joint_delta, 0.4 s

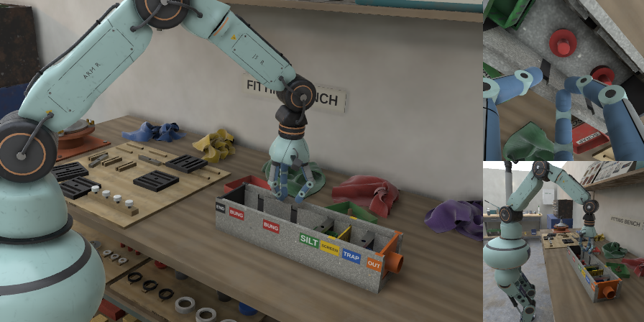R joints 36 35 90 6 52 -140, 439 -315 113, -1 3 -100, -18 98 4, 20, tips 0 -34 146, 9 5 147, -8 5 147. Torso joints 305. Base. Camera -473 -834 616, 76 54 -37, 59 -81 2

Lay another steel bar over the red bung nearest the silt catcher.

R387447588499459460501t500500500i500500500m500500500 B500500500
